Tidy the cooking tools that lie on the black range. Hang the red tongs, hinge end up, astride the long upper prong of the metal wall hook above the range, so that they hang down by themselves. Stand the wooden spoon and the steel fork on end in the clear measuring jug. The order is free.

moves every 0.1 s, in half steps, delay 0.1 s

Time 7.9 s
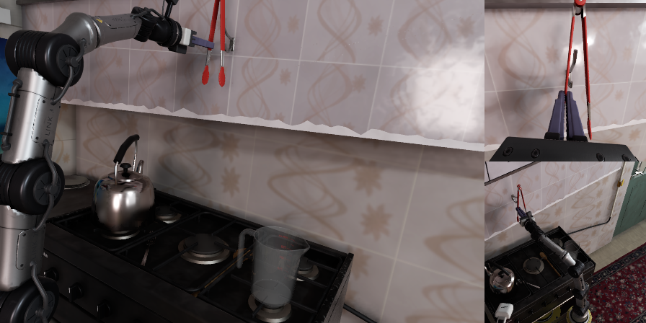C513 R474471491556501583582511445003e426497371

R515530531
R511536523
R506540517498500501500
R505544515496500502500
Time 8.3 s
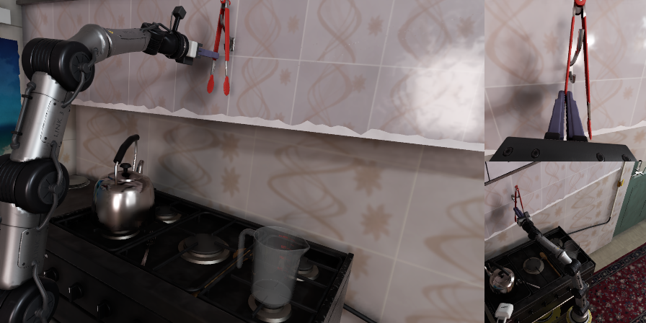C513 R477478498556501583582511444003e427498377

R505544515496500502500
R507544514495500503500
R507540514493500504500
R504538513492500506500
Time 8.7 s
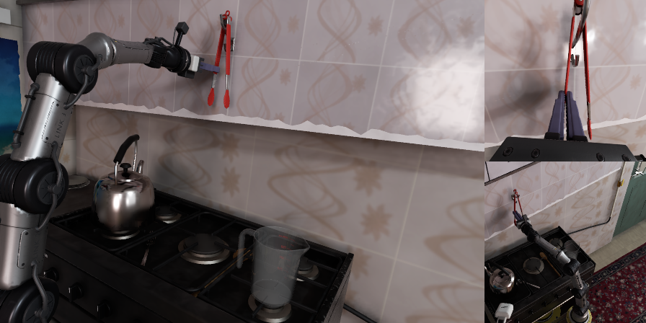C513 R479488501556505583582511444003e428499379

R503528510494500505500
R503518505495500503500
R502508504
hold
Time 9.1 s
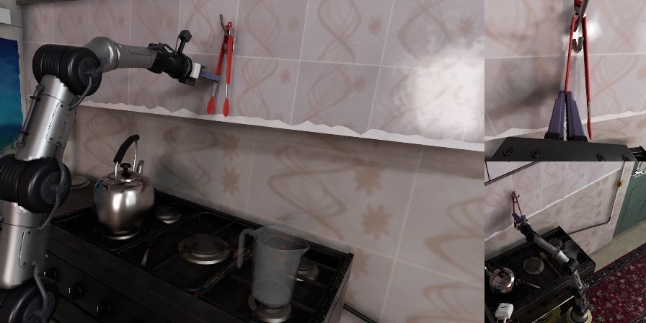C513 R479494503555511583582511444003e429500381

R500498500
hold
R500500500500500500517
hold
hold
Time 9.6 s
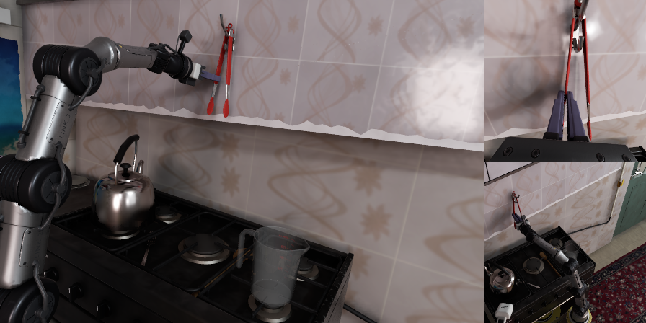C513 R479494503556511583582511444013e429500381

hold
R499500498
R495500489
R489502478
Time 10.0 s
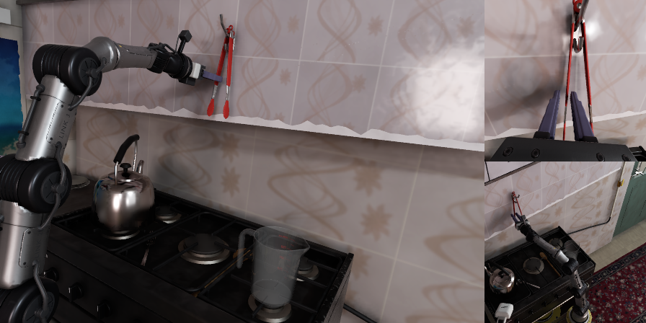C513 R479494503556511582582511444020e429500381

R481502460501502502500
R473508444501506506500
R469524433502518519500
R469548428504532531500
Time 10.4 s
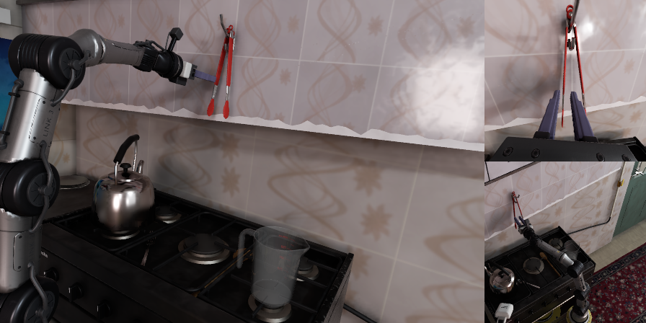C513 R474495493558512580579515440020e426498372

R470574430507544541500
R473596435508550549508
R474610442509552551500
R474618446509554551500
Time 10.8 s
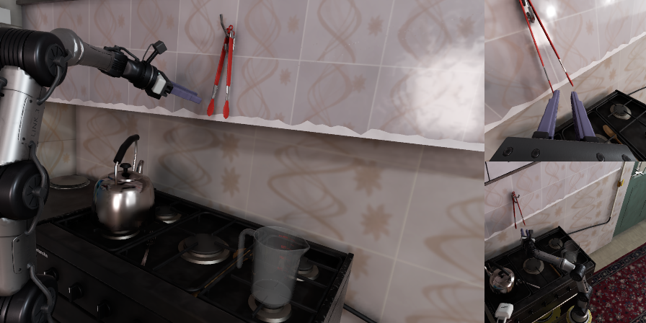C513 R468512477575530559546540421028e422497367

R471622450508554552500
R469624450508552552500
R468626453507552550500
R469626455507552550500
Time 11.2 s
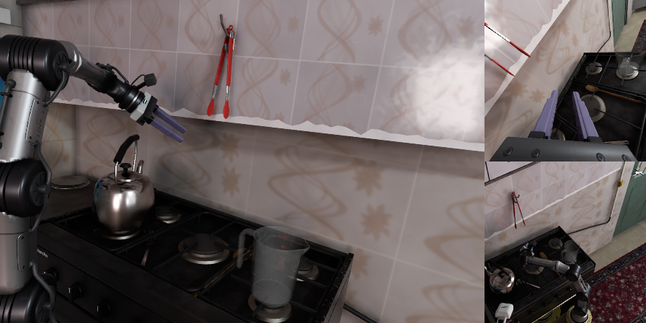C513 R461539466576557531494554416028e420499373

R468624458509552551500
R467624460509552551500
R466624463508552549500
R467622465508552549500
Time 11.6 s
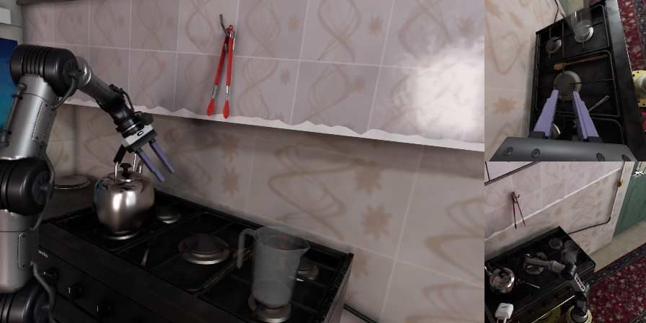C513 R454568457557582508443547433028e421501380

R466620467509552551500
R466618472509552551500
R469614477508550549500
R473606482509546547500
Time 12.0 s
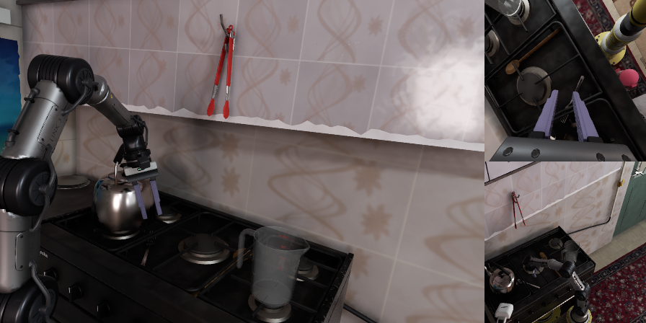C513 R447594450523597498408521466028e425504384

R481594489506534535500e527512527
R488578495503520521500
R495554498503510510500
R499532498
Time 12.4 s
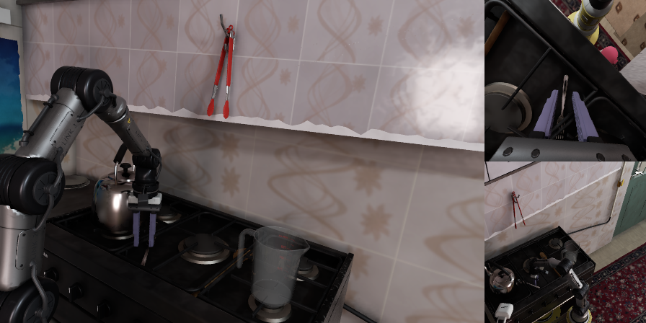C513 R443614448500600499401500489028e430508390

R500516500
hold
hold
hold
R500506500
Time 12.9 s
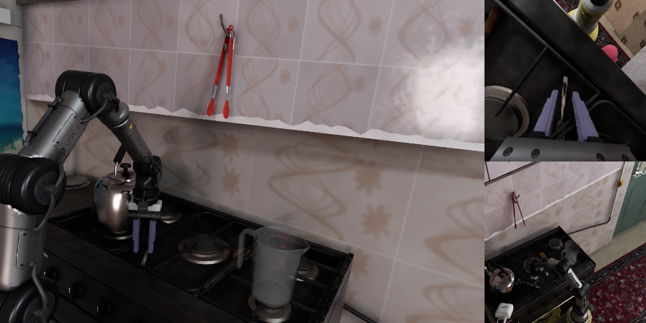C513 R443617448500600500401500490028e431509392

R501516497
R503526496
R501532497
R501534497
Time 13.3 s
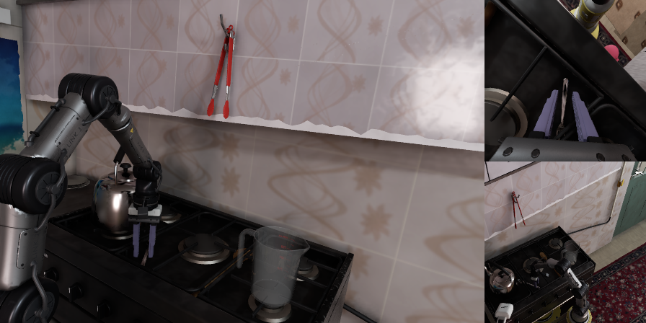C513 R443621447500600500401500489028e431510393

R500530500
R501520502
R500512500
hold
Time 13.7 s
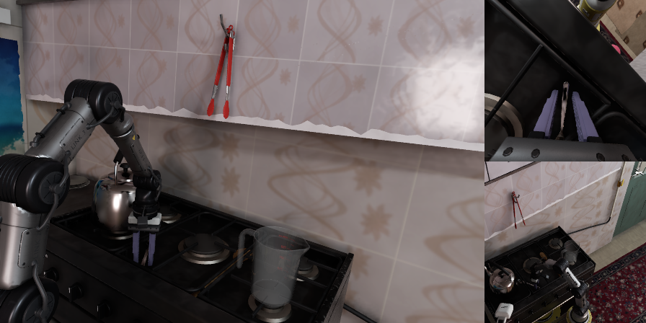C513 R443627447500600500401500489028e432513397

R500506500500500500472
hold
hold
hold
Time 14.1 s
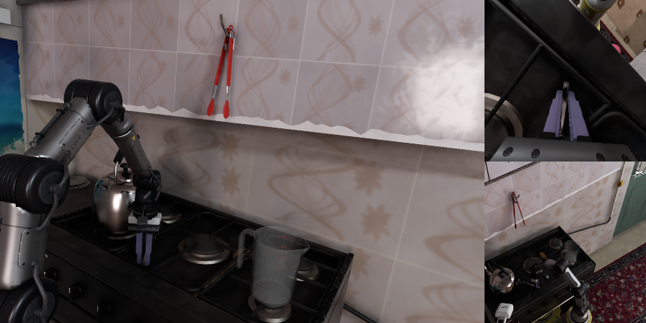C513 R443627448500600500401500490011e432513397

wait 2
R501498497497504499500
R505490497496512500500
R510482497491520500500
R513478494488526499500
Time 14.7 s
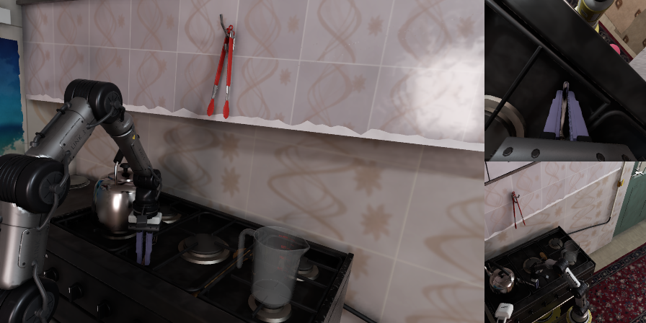C513 R444626447500600498400500494011e432513397

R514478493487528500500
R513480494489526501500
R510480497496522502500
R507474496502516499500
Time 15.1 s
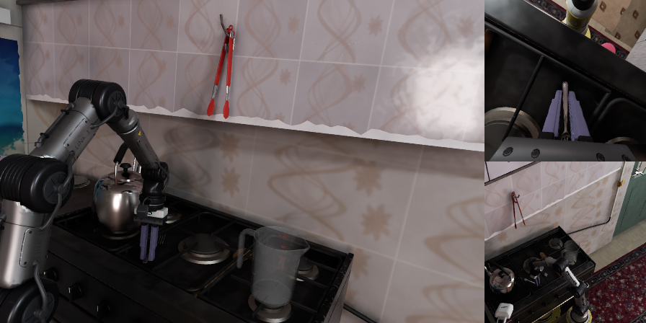C513 R447621446499599490401500514013e434513398

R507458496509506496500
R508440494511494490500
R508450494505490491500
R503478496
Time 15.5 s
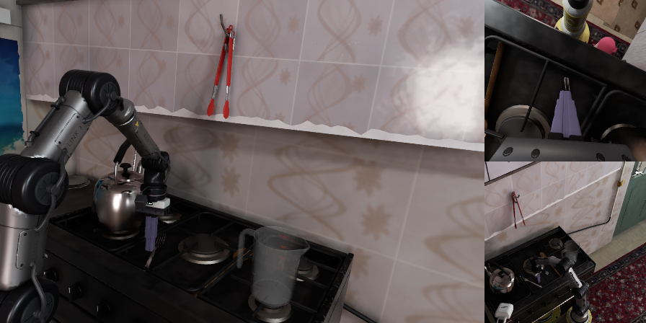C513 R448612445502600495402503519000e432508390

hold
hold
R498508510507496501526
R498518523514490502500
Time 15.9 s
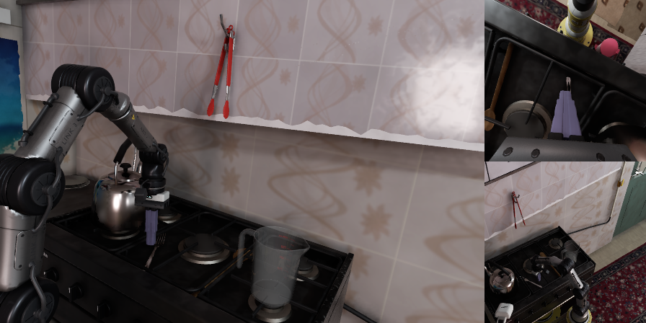C513 R449609444503600495401504517000e431507388

R495528536523486502500
R494532543528484502500
R496524533522486500500
R498514519513490500500
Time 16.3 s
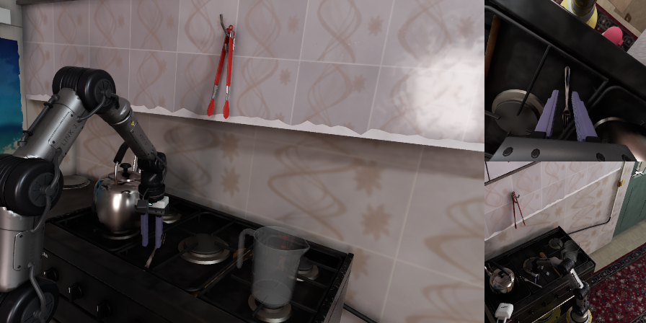C513 R448614452502599511400501507026e432508389

R498506510507496501500
hold
hold
R498500487500500500503
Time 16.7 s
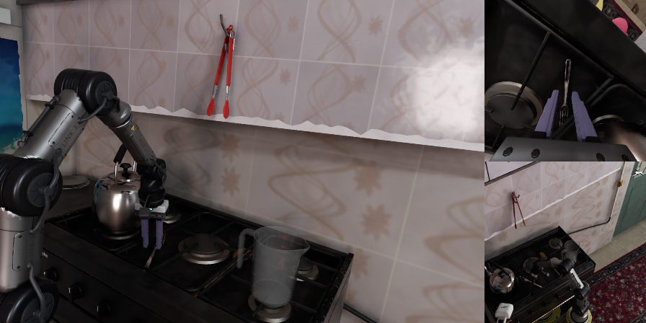C513 R448616454501598517400500503026e432508389

R498500474500498500500
R498504463
R498508459500498500500
R499522470
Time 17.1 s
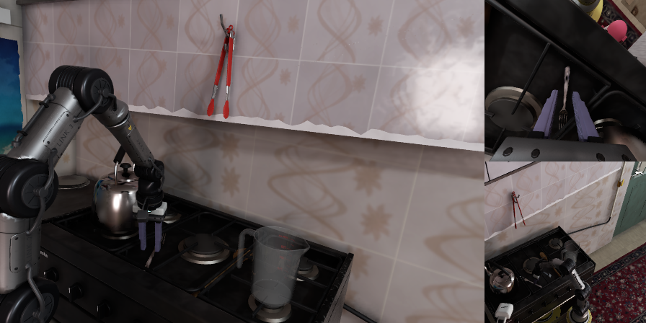C513 R447617449501598518400500502029e432507385

R499534489
R500538500
R500534504
R501524506
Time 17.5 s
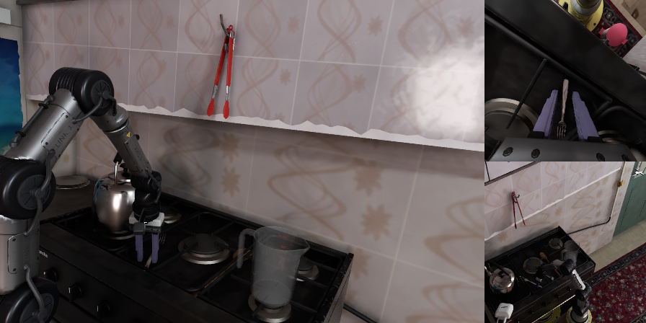C513 R447623446501598517400500501029e432509386

R500514504
R500506500
R500506500500500500471
hold
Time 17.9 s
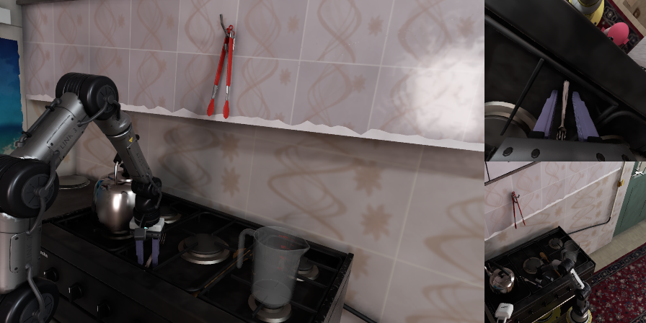C513 R447626446500598517400500501029e433510389

hold
hold
hold
hold
R502502499500504500500
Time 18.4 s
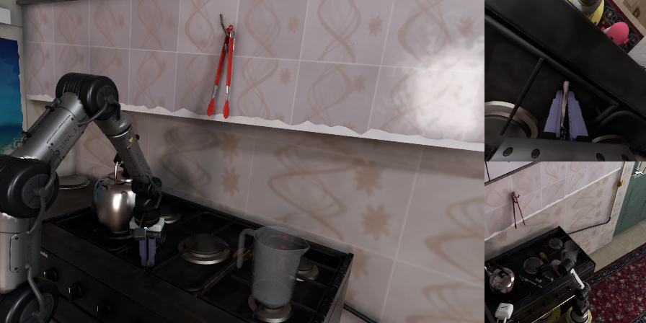C513 R447626447500598518400500501010e433510389

R502500499498510501500
R502498499498516501500
R502496499498518501500
R504496498499520498500
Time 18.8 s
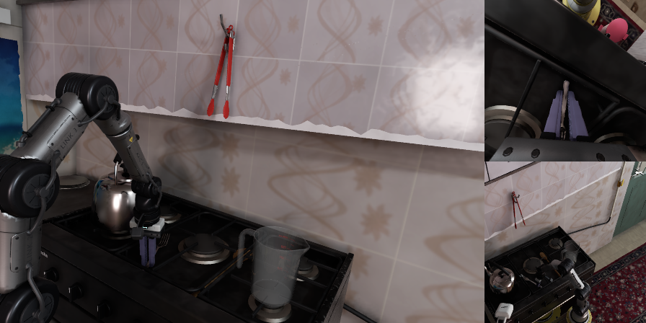C513 R447626446501599517401500510010e433510389

R504496498499520498500
R502494499500518500500
R504486498500514500500
R504470498500510500500
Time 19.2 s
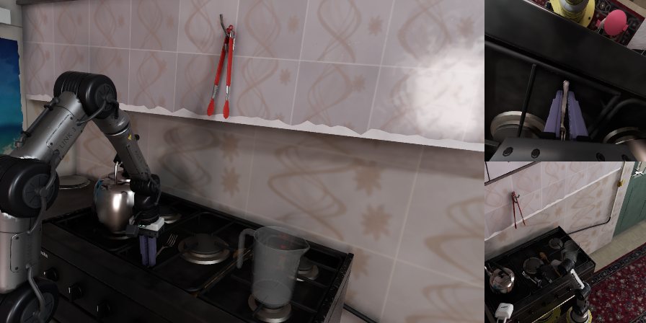C513 R448625446504599515403500524010e432510389

R505452497500506500500
R508428494496500495500
R514408489487494491500
R530396479471486485500
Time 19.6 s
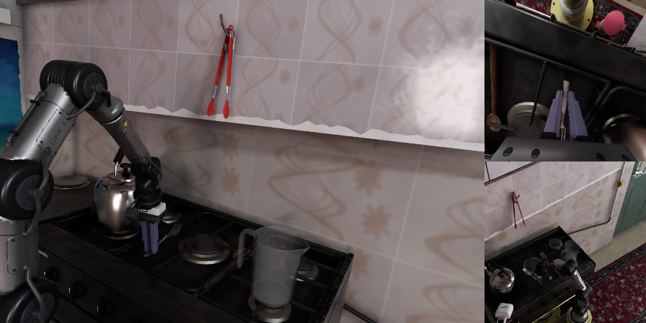C513 R449612445507599513404503527010e430506382

R546388466454480478500
R561388457447478474500
R572390452447476473500
R582394449447476473500
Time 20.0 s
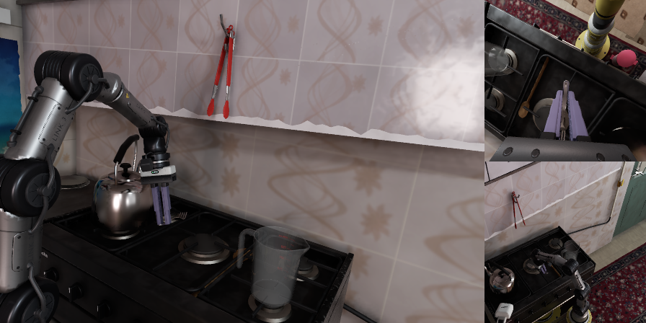C513 R461587437523596482403525507010e429502381

R588396448445476473500
R592400446445476473500
R594402445447476473500
R596404446447476473500
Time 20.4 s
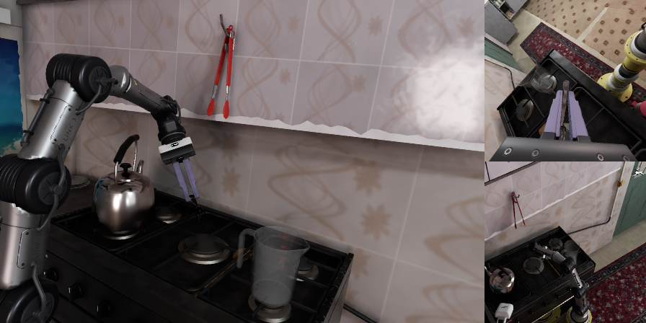C513 R480564425546575453411540477010e431503385

R601408446444476472500
R603412446444474472500
R603416446445474473500
R602432450445474473500
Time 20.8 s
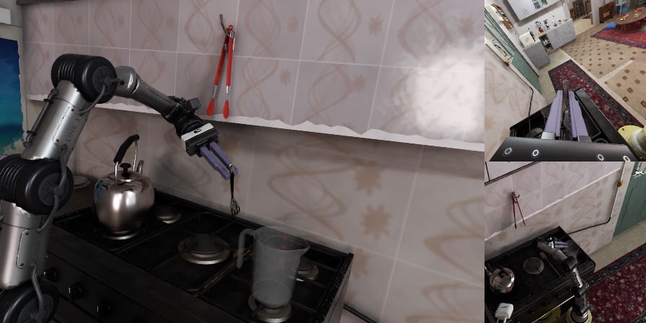C513 R502543413569540439427541445010e434503385

R594452456446476475500
R567478469457480481500
R539502483472486487500
R519508493486492494500
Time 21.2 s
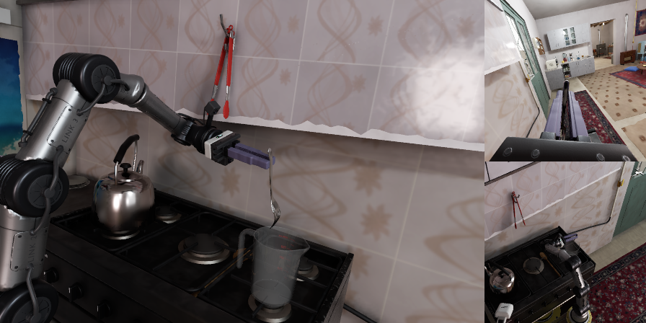C513 R519535404582507443443528423010e436502381

hold
hold
hold
R501512502
R501528502
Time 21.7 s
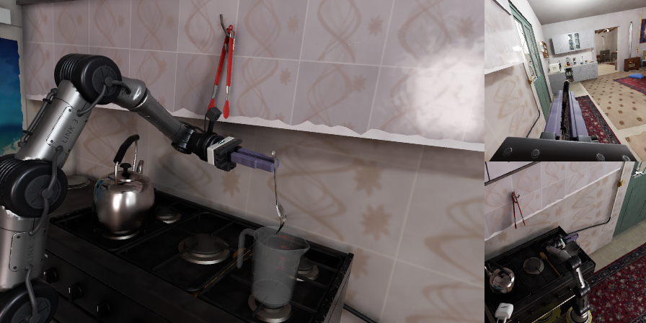C513 R520536404583503444445526420010e437503380

R500550500
R500568500
R501576502
R503580501
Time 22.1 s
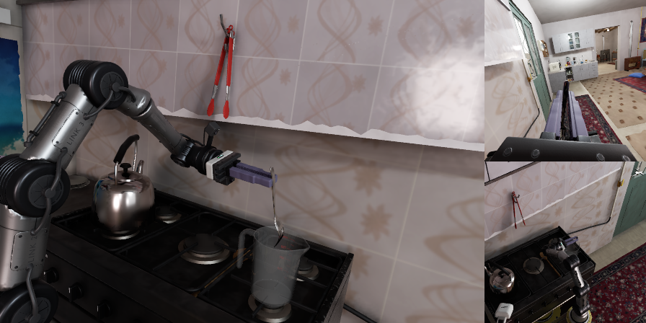C513 R521546404583503444446526420010e439505384

R503578501
R501574502
R500564500
R500554500
